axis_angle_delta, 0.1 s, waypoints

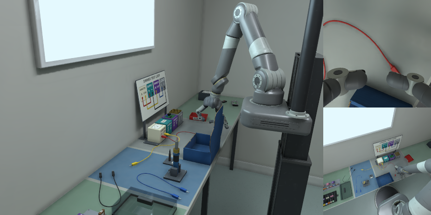R 375 -262 914, 22 -4 -97, -96 -20 -21, 26, tips 0 -26 158, 30 125 157, 0 23 160, -30 125 157. Base. Camera 135 1336 1506, 31 -90 -30, -94 -33 2

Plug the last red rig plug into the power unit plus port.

position: -0.5 0.2 -0.6; rotation: 0.08 0.62 0.78 6.4; gripper: 2.5; thumb: 0.0 0.1 0.0; index: 0.0 0.0 0.0; middle: 0.0 0.1 0.0; ring: 0.0 0.0 0.1
base: 0.1 0.0 0.0
